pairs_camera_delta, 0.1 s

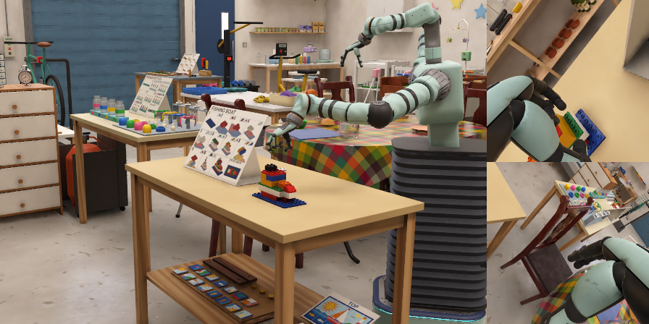R 504 -453 2737, 0 98 21, -80 -13 59, 81, tips 13 -10 103, 18 89 104, 3 90 105. L 132 -36 2166, -1 98 22, 90 -8 42, 28, tips 13 -11 93, 13 -68 95, 5 -37 62. Base. Camera 563, 0 -98 -21

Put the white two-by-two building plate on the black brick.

R: position x=+0 y=+0 z=+0 thumb thumb_x=+0 thumb_y=+0 thumb_z=+0 index index_x=+0 index_y=+0 index_z=+0 | L: position x=+14 y=+1 z=+48 rotation rx=+0.0 ry=+3.0 rz=+0.6 grip=-7 thumb thumb_x=+1 thumb_y=-8 thumb_z=-3 index index_x=+1 index_y=+6 index_z=-4 middle middle_x=+0 middle_y=+0 middle_z=-1 | base forward=+0 left=+0 turn_left=+0.0
